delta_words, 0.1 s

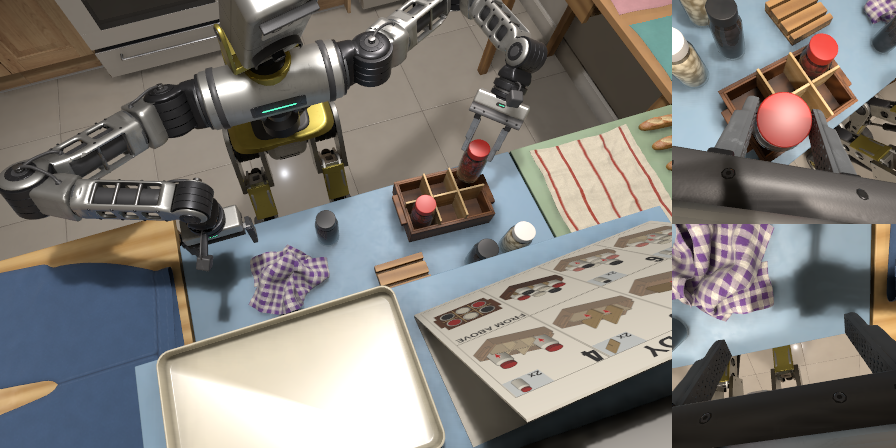R -268 868 324, 0 100 0, -96 0 -28, 110. L 282 842 528, -34 73 -59, -87 0 49, 48. Base. Camera 1849, -4 92 39, 100 4 0

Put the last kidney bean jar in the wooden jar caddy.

R right 0 L down 3 near 1 tipnear 1 close 10
